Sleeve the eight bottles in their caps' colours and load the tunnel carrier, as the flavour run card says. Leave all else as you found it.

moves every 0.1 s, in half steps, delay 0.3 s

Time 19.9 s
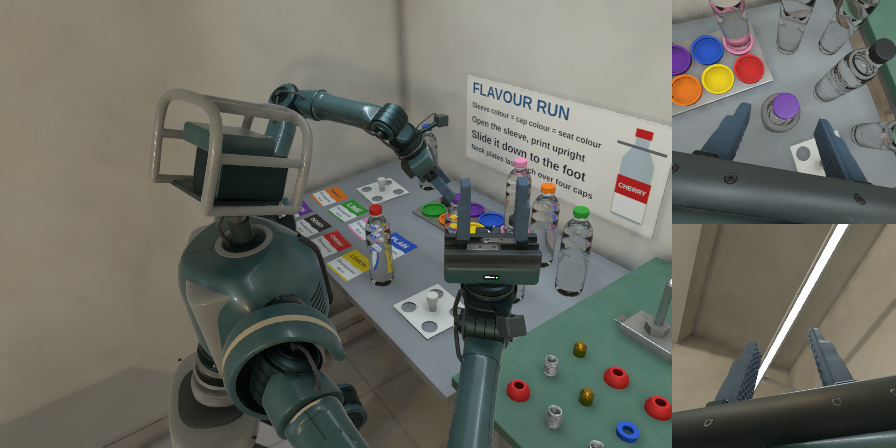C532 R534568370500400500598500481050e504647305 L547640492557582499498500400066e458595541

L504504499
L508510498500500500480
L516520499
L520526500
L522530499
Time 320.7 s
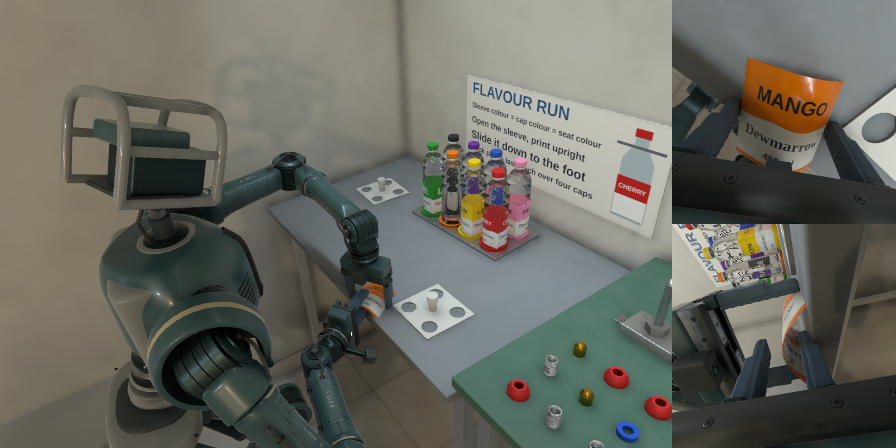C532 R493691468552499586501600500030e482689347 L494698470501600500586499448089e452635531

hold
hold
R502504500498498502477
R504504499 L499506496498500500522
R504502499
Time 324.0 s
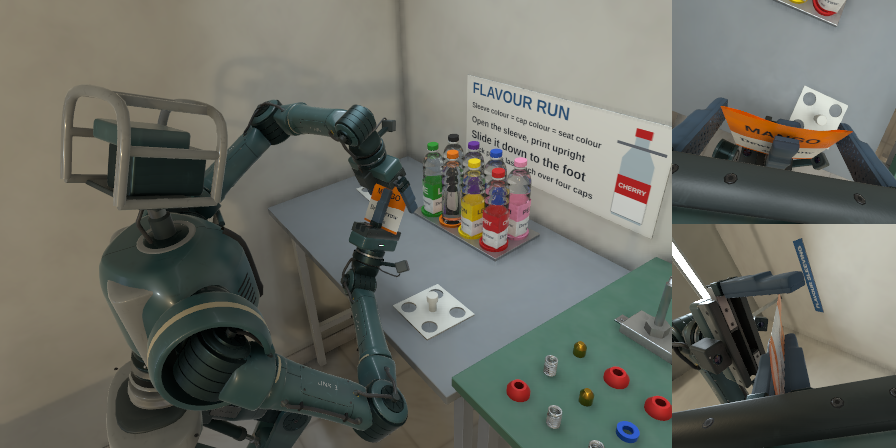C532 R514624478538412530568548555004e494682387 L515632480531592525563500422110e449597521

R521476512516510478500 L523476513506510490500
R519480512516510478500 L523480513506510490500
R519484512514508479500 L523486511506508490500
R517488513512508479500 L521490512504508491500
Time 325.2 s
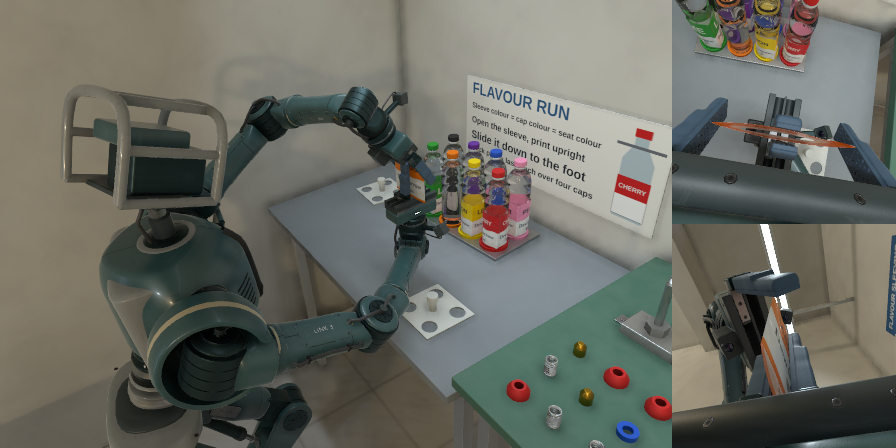C532 R523614484500400500587500549011e494662415 L527623487550582528549500413110e447595522

hold
R500502500500500500514 L500502500500498500492
hold
R500500500
hold
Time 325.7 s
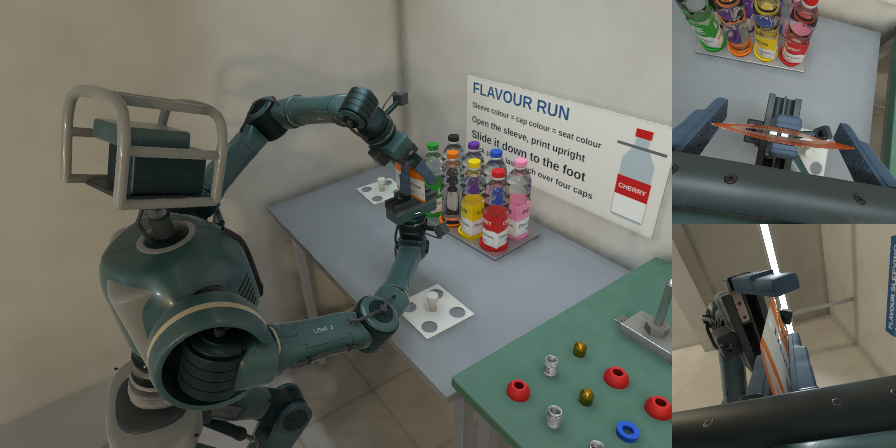C532 R524614484500400501587501549012e494662415 L527623487550582528549500413110e447595522

hold
hold
R500500500500500500527
hold
hold
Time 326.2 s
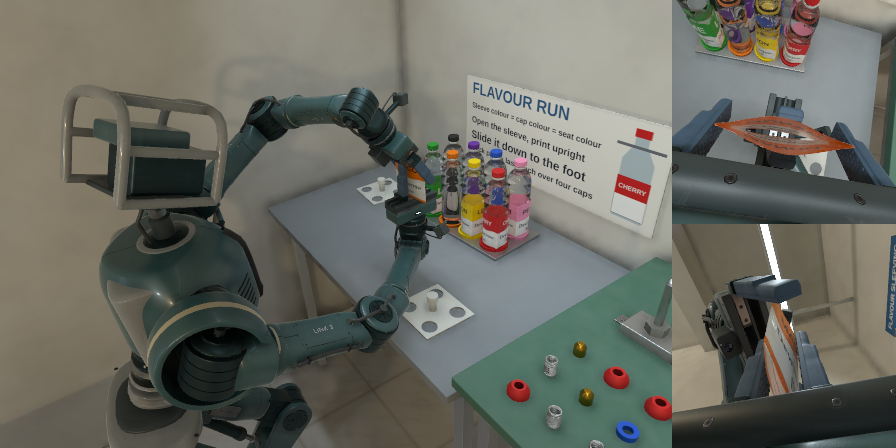C532 R524614484500400501587501549025e494662415 L527623487550582528550500413102e447595522

hold
hold
hold
L500500500500500500496
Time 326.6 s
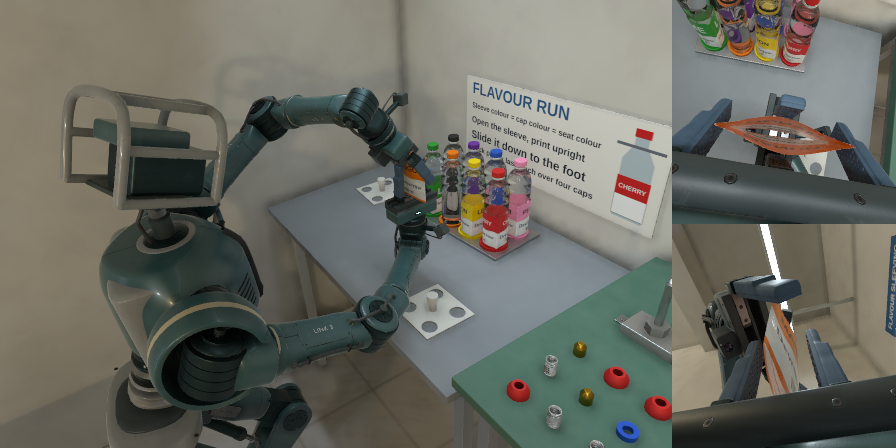C532 R524614484500400501587501549052e494662415 L527623487550582528550500413102e447595522

R500502500
R500504500
R500504500
R500504500
R500506500
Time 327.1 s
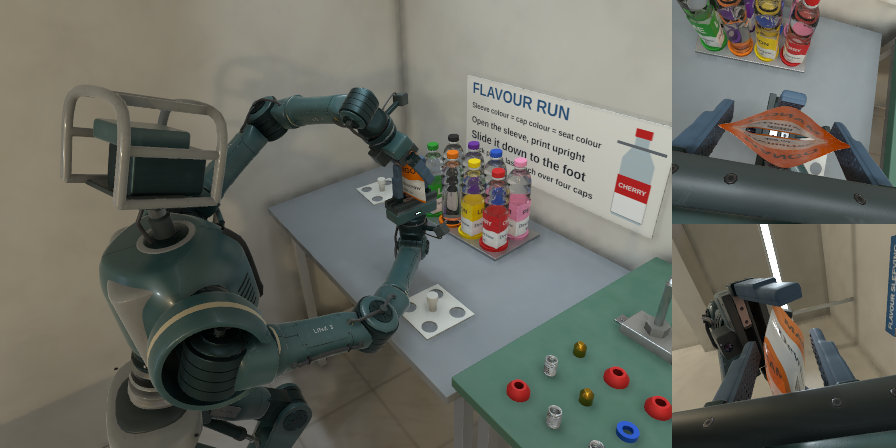C532 R524614484500400501587501549052e494663415 L527623487550582528550500413098e447595522

R500506500
hold
hold
hold
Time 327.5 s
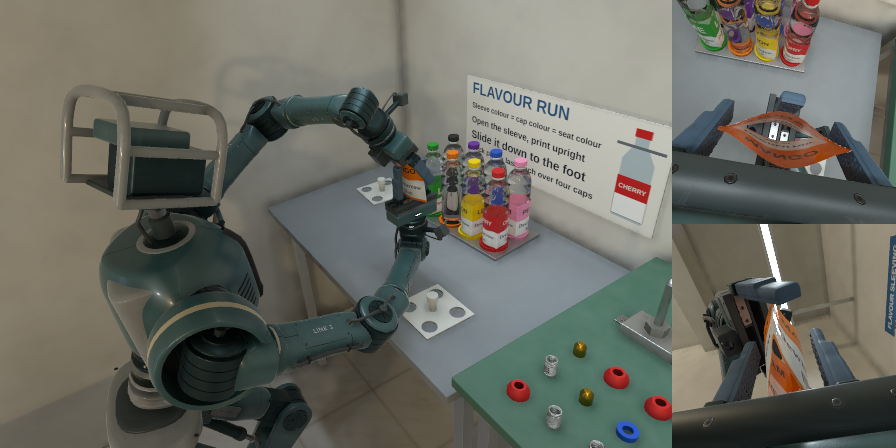C532 R524615484500400501587501549052e494663415 L527623487550582528550500413098e447595522

hold
R500502500 L500494500
R500506500500500500518 L500486500
R500510500 L500474500
R500512500 L500464500
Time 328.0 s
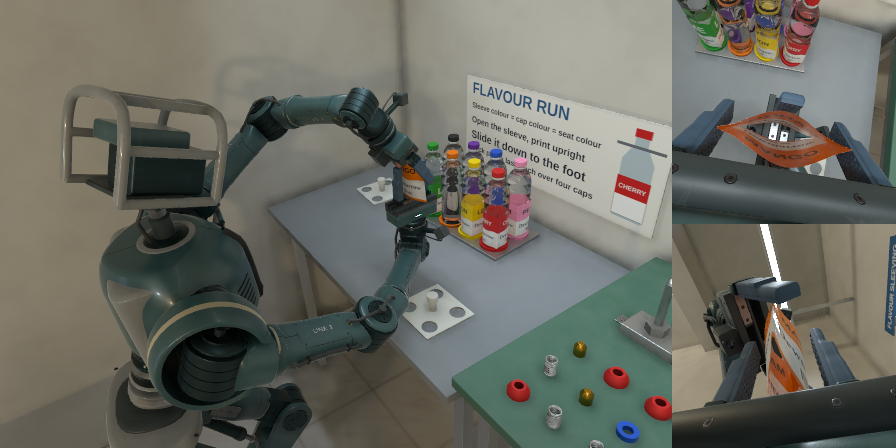C532 R524615484500400501587501549052e494663415 L527623488550582528550500413098e447595522

R500514500 L498456498
R498514500 L498452498
R498514498 L500448500
R499514494498500502500 L502450502
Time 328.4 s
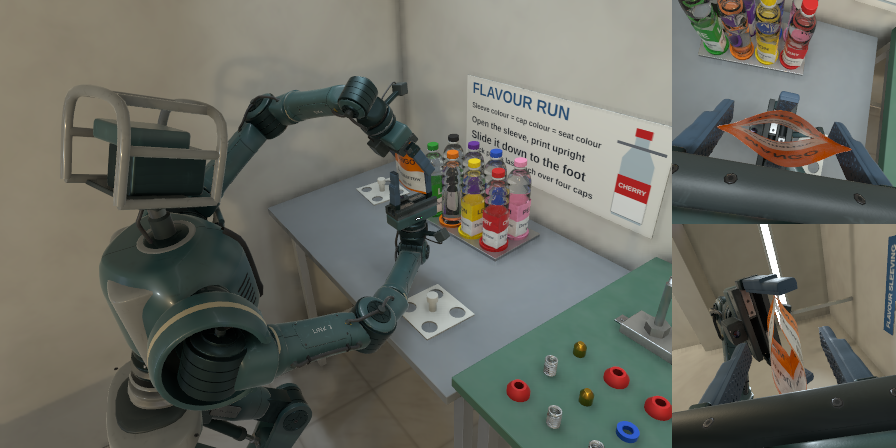C532 R524618484500400501587501549070e493664416 L527615487550582528550500413098e447592520

R493514479497500507500 L504460509502504500500
R485512460494500511480 L506474519502508500500
R481510441491498514500 L513490530500512498500
R479506429489498517500 L514504538500514500500
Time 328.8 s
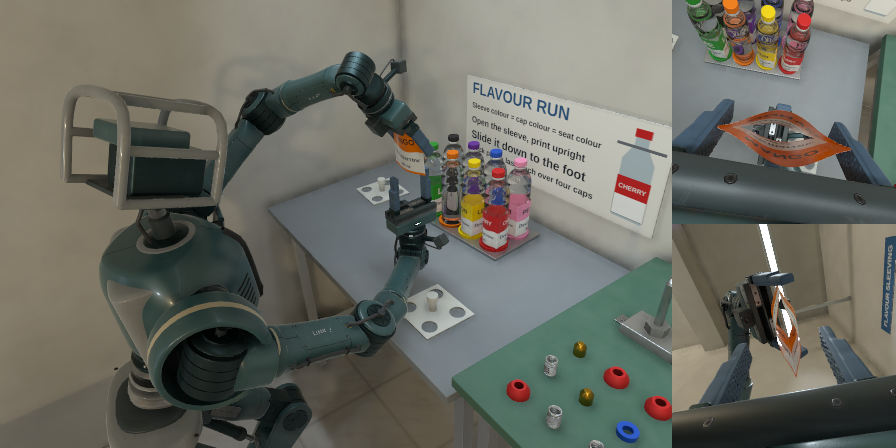C532 R523621482503400501587503549070e494667412 L527605488550582528549500413098e446588517

R477506421490498519500 L518516547500518500500
R478506409488498521500 L523526559500524500500
R482508399487498523500 L525534568500528500500
R490508396487498523500 L527536570498528500500
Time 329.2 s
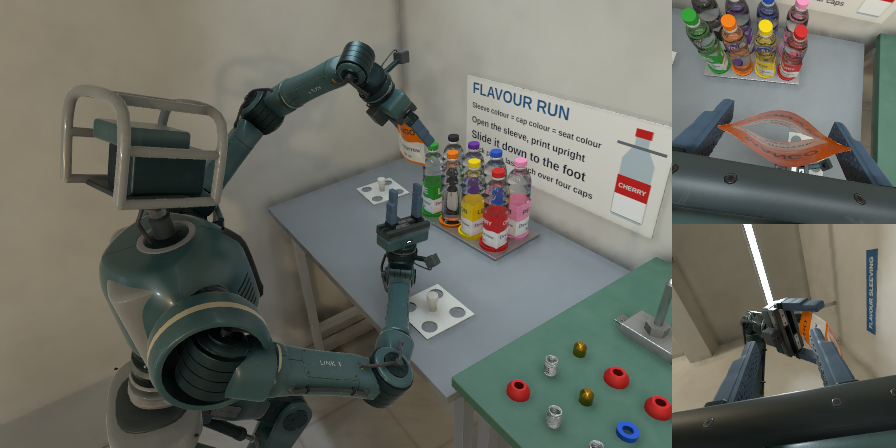C532 R519623468516402510585519549050e497677388 L530605496553582523539500408098e445591522

R498508394487496523500e480498367 L527536570498528500500
R508508394487496525500e476482368 L525536570500526500500
R514510395487498525500e470468371 L523534567502526500500
R520512395487498523500 L520530557500524500500
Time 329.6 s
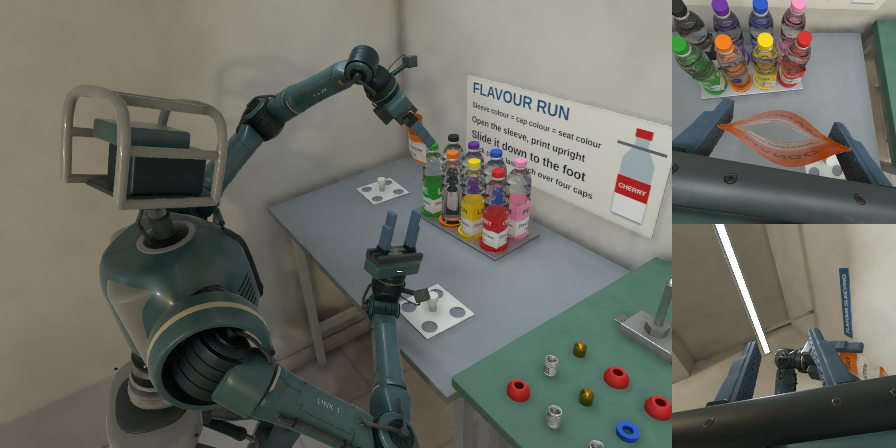C532 R517625445533408522579540547050e494681358 L536613512556582510518500402098e442600531

R525512396487498523500 L518524545500518500500
R525514396487498525500 L513516532500512500500
R523514397487498525500 L506508519500508500500
R519514400487498523500 L502502508
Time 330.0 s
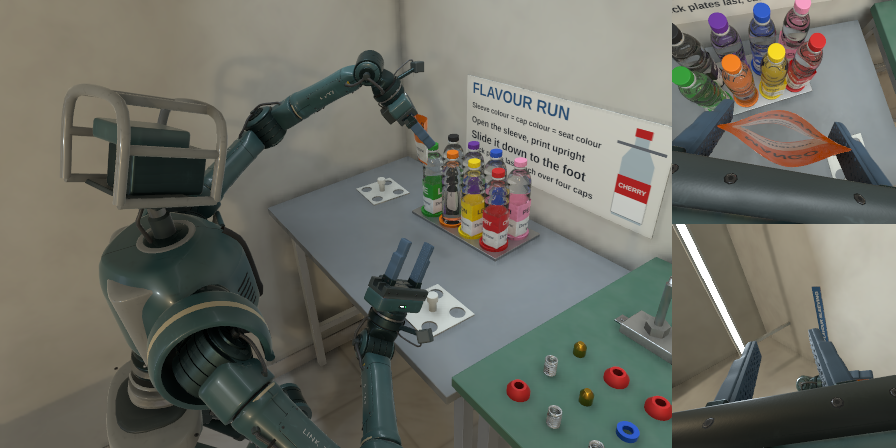C532 R522628422549419532569559542050e486671329 L540619525557582501501500400098e442606535

R513512417490498519500
R507506439493500514500
R506504462496500509500
hold
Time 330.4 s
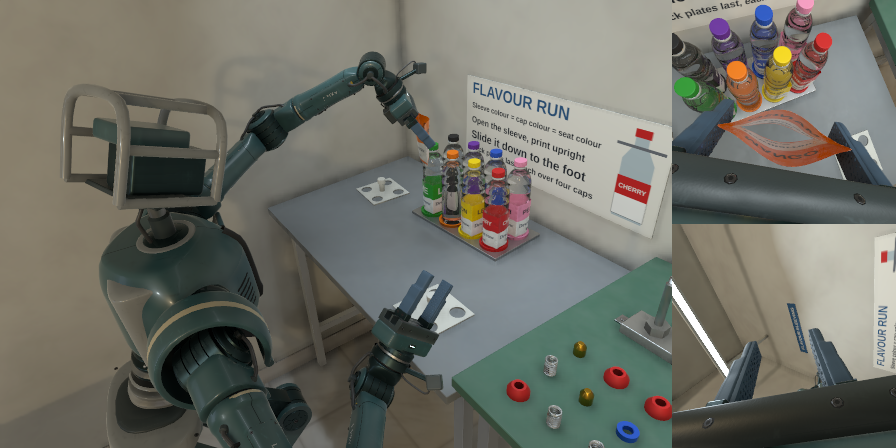C532 R525631403561431540558573537050e477654311 L541620527557582499498500400098e442607535

hold
R500500500
hold
L498500500 B501500499
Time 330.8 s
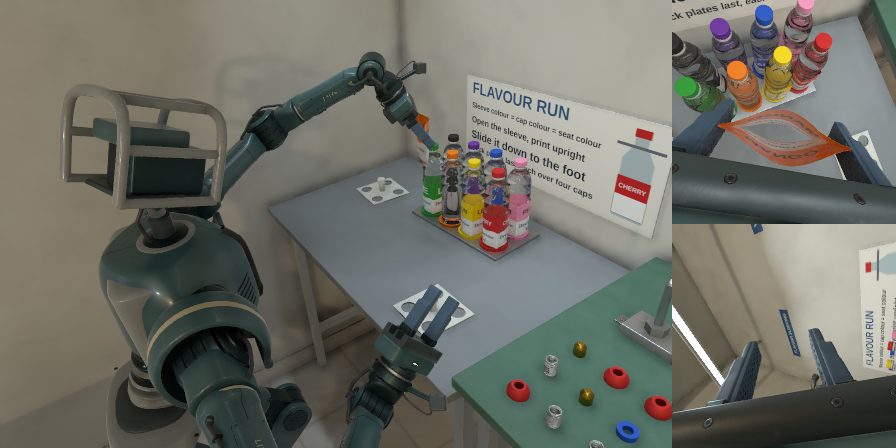C532 R526632397564436543553577536050e471642305 L541620527557582499498500400098e442607535

L494500501500498500500 B502501497
L489500504 B503502495
L481500508500496500500 B504504492
L475500509500494500500 B506505489
L470502511500494500500 B508506486
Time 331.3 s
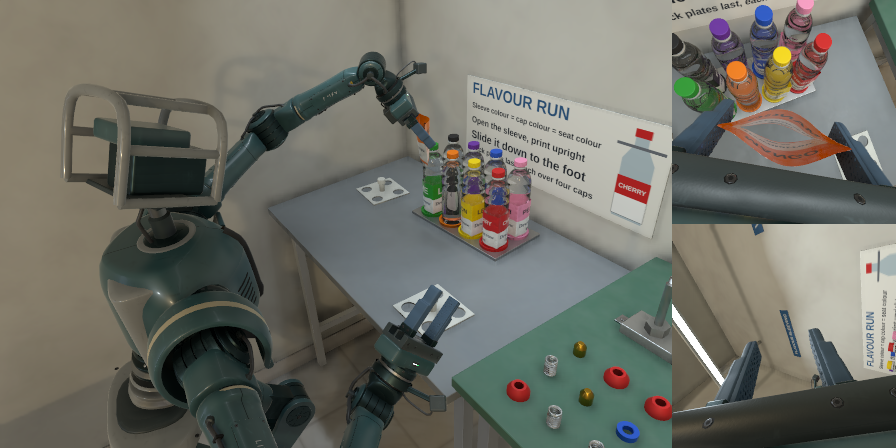C532 R527632396564436542554577535050e470642305 L541620527557582499498500400098e442607537

L466502511500494500500 B509507484
L460500515500494500500 B509508481
L456500516500492500500 B510508480
L454500516500492500500 B511509479
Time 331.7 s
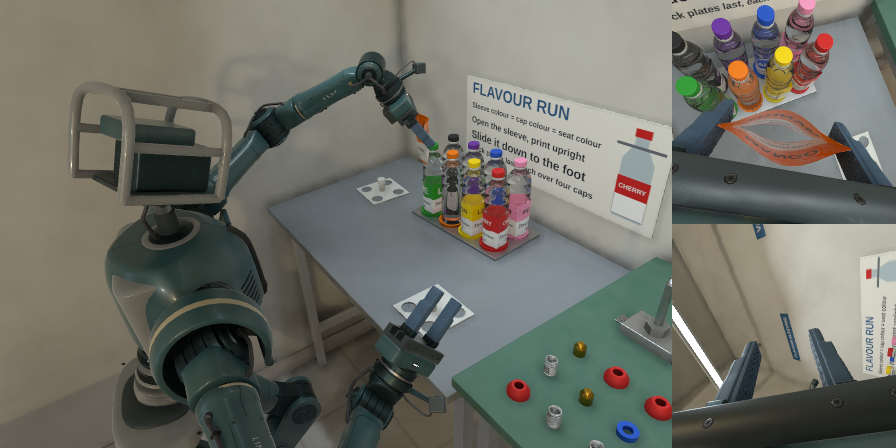C532 R527632395566436540555577533050e468642306 L541620527558582499498500400098e444608544

L454500516500492502500 B512509478
L452500516500490500500 B512509477
L452500516500490500500 B512509477
L454500516500492500500 B512509478
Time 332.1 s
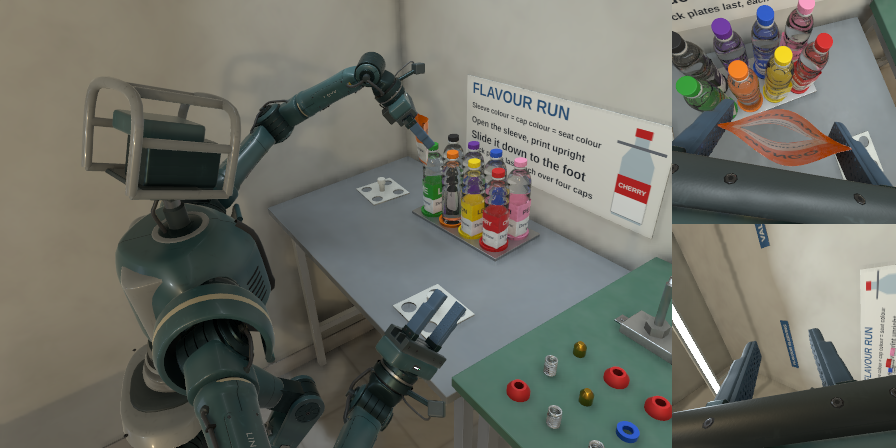C532 R528632392568436535557577530050e463642307 L541620527558582499498501400098e447608552

L454500516500492502500 B512509479
L458500515498492502500 B511509480
L462500512498494500500 B510508482
L464500512500494500500 B509507484
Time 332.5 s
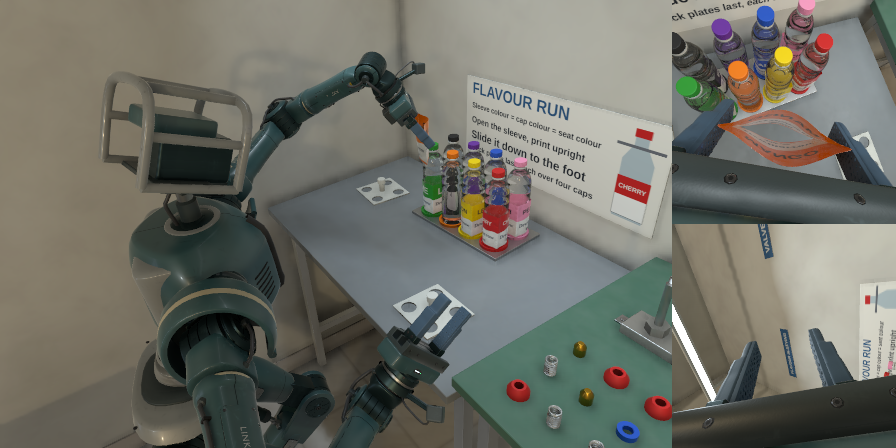C532 R530632389570436531559577526050e459642309 L541620527558581500498501400098e451610560

L470500511500494500500e474496512 B507506486
L475500507500496500500 B506505488
L481500506500496500500 B505504491
L489500504 B503503494
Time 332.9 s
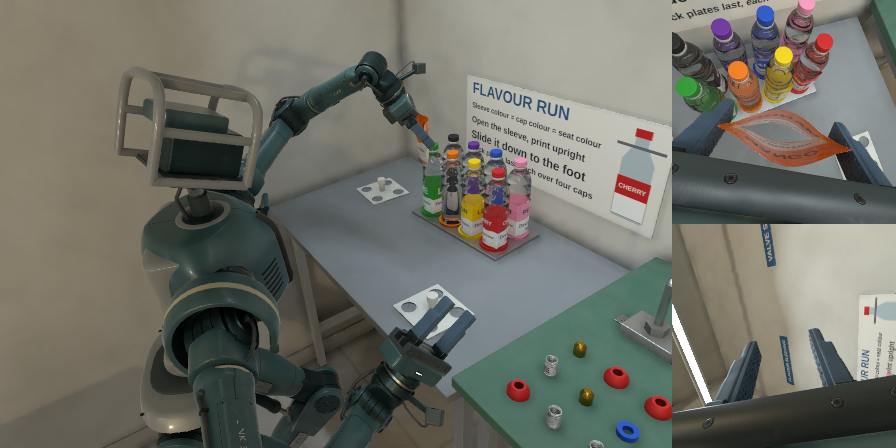C532 R531632387572436527560577523050e455642311 L541620527558582499498500400098e455610565

L495500503 B501501497
hold
hold
hold
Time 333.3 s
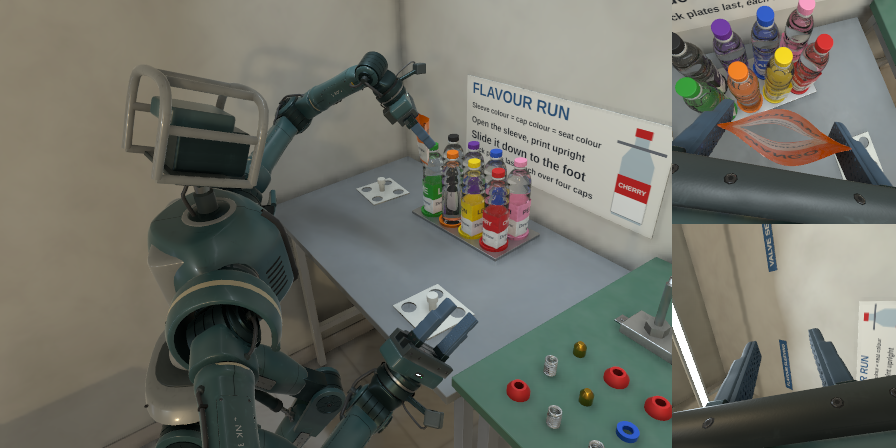C532 R531632386573436525561577521050e454642312 L541620527558582499498500400098e456610567

hold
L500500500
L500500502
L502500510500502500500
L504500520500504500500
L507500533500508500500
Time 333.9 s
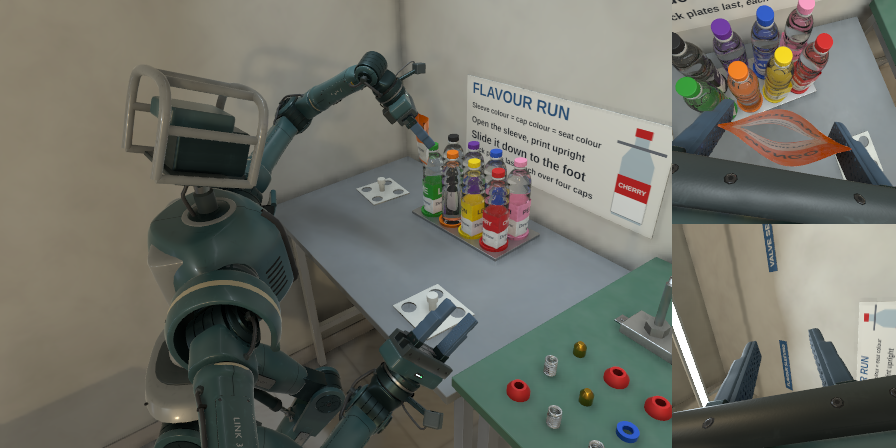C532 R531632386572436525561577521050e454642311 L541620527558582499498500400098e456610567

L510502547500512500500
L513502561500516500500
L514500566500516500500
L513500561498514500500
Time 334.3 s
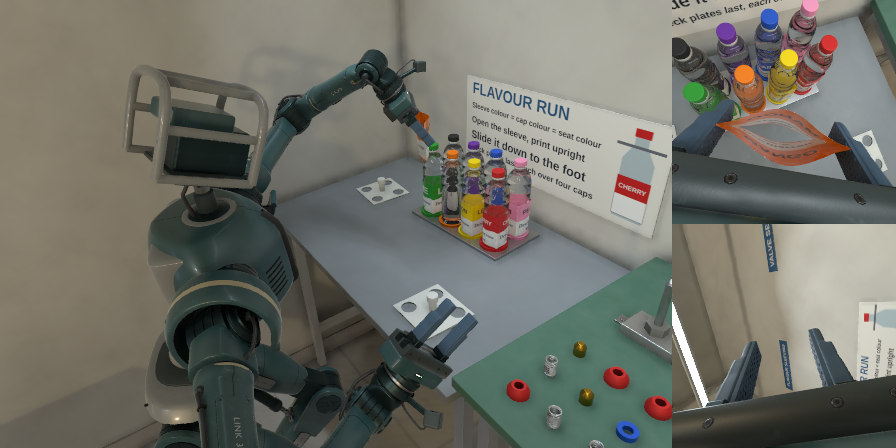C532 R531632386572436525561577521050e454642311 L542620533558582496493500400098e454613569

L511500551500512500500
L508500535500510500500
L505500522500506500500
L502500510
